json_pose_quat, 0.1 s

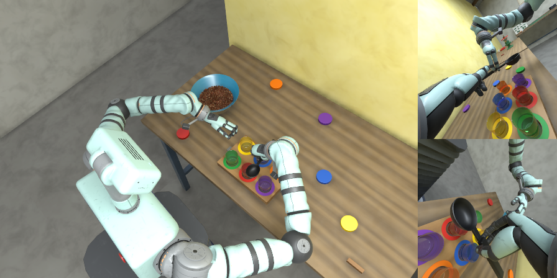R 498 -44 169, 24 7 -97, -30 95 0, 12, tips 13 26 104, 17 51 105, 3 50 105. L 466 120 166, 5 -41 -91, -54 76 -37, 0, tips 54 -81 67, 20 -68 89, 4 -70 93. Base. Camera 58 -500 1292, 26 49 -83, 76 -63 -13
{"right": {"position": [0.498, -0.044, 0.169], "rotation": [0.126, -0.152, 0.980, 0.018], "gripper": 0.012, "thumb": [0.013, 0.026, 0.104], "index": [0.017, 0.051, 0.105], "middle": [0.003, 0.050, 0.105]}, "left": {"position": [0.466, 0.120, 0.166], "rotation": [0.034, 0.280, -0.937, 0.207], "gripper": 0.000, "thumb": [0.054, -0.081, 0.067], "index": [0.020, -0.068, 0.089], "middle": [0.004, -0.070, 0.093]}, "base": [0.000, 0.000, 0.000]}

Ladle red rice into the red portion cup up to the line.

{"right": {"position": [0.465, -0.019, 0.164], "rotation": [0.136, -0.234, 0.962, 0.028], "gripper": 0.000, "thumb": [0.013, 0.033, 0.102], "index": [0.018, 0.048, 0.104], "middle": [0.003, 0.047, 0.105]}, "left": {"position": [0.482, 0.078, 0.162], "rotation": [0.035, 0.276, -0.927, 0.253], "index": [0.020, -0.067, 0.089]}}
